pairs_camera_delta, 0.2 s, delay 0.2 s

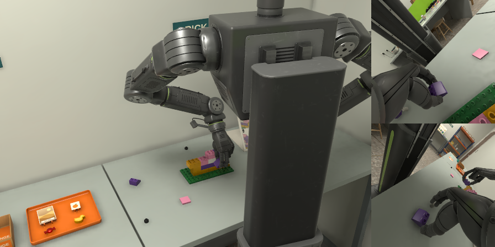R 405 162 1332, 3 88 47, -89 23 -39, 54, tips 12 6 104, 20 73 106, 5 73 105, -8 34 56, -18 33 50. L 127 141 1292, 4 87 50, -38 -45 81, 26, tips 13 -19 104, 20 -57 105, 6 -57 106, -8 -34 49, -18 -34 45. Base. Camera 817, -3 -89 -46

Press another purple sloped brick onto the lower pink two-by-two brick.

R: position x=+0 y=+0 z=+0 grip=-1 thumb thumb_x=+0 thumb_y=+0 thumb_z=+0 index index_x=+0 index_y=-1 index_z=+0 middle middle_x=+0 middle_y=+0 middle_z=+0 little little_x=+0 little_y=+0 little_z=+0 | L: position x=-58 y=-41 z=+36 rotation rx=-1.8 ry=-0.6 rz=-0.7 grip=-15 thumb thumb_x=+3 thumb_y=-30 thumb_z=-12 index index_x=-2 index_y=+15 index_z=-5 middle middle_x=-1 middle_y=+16 middle_z=-6 ring ring_x=+0 ring_y=-1 ring_z=-2 little little_x=+0 little_y=-1 little_z=-2 | base forward=+0 left=+0 turn_left=+0.0
